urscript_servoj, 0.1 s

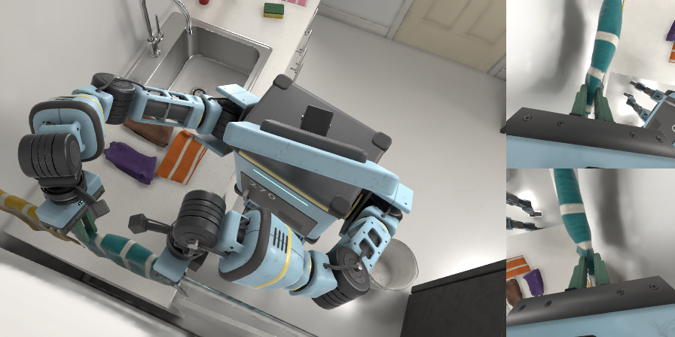R joints 137 36 -88 69 114 -106 -63, 472 -241 1441, 26 21 -94, 93 20 30, 13. L joints 132 -3 -71 58 99 -104 -13, 433 -68 1439, 34 -17 -92, -93 -20 -31, 14. Torso joints 520. Base. Camera 476 98 2173, -39 -19 -90, -57 82 7
servoj([2.3990, 0.6314, -1.5347, 1.1987, 1.9863, -1.8457, -1.0968]) # right
rq_move(224) # right
servoj([2.3088, -0.0490, -1.2397, 1.0061, 1.7193, -1.8207, -0.2302]) # left
rq_move(222) # left
set_torso([0.520])
set_base([0.000, 0.000, 0.0000])

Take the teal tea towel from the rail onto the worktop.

servoj([2.4018, 0.6322, -1.5312, 1.2031, 1.9811, -1.8373, -1.0951]) # right
rq_move(232) # right
servoj([2.3142, -0.0558, -1.2366, 0.9923, 1.7245, -1.8290, -0.2326]) # left
rq_move(228) # left
set_base([0.000, 0.000, -0.0005])
